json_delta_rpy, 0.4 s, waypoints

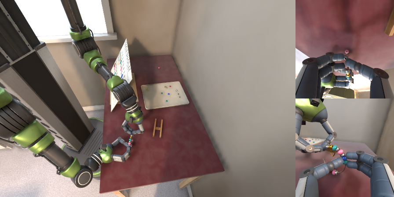R 472 -94 58, 80 60 1, 59 -79 16, 5, tips 0 -12 128, 12 10 130, -12 10 131. L 452 -27 60, -1 -35 -94, 100 -5 1, 0, tips 0 9 129, 12 -9 131, -12 -6 130. Base. Camera 625 -303 732, -20 61 -77, 94 35 2

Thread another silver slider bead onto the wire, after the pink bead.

{"right": {"position": {"x": -0.4, "y": -0.1, "z": -0.3}, "rotation": {"roll": -0.5, "pitch": 0.7, "yaw": -0.1}, "grip": 0.00, "thumb": {"thumb_x": 0.0, "thumb_y": 3.4, "thumb_z": -1.5}, "index": {"index_x": 0.0, "index_y": -4.8, "index_z": -3.6}, "middle": {"middle_x": 0.0, "middle_y": -2.8, "middle_z": -1.6}}, "left": {"position": {"x": 0.0, "y": -3.3, "z": -7.6}, "rotation": {"roll": -0.2, "pitch": -0.1, "yaw": 0.0}, "thumb": {"thumb_x": 0.0, "thumb_y": -3.0, "thumb_z": -2.0}, "index": {"index_x": 0.0, "index_y": 4.0, "index_z": -2.2}, "middle": {"middle_x": 0.0, "middle_y": 0.9, "middle_z": 0.0}}, "base": {"forward": -0.1, "left": -0.2, "turn_left": -0.1}}
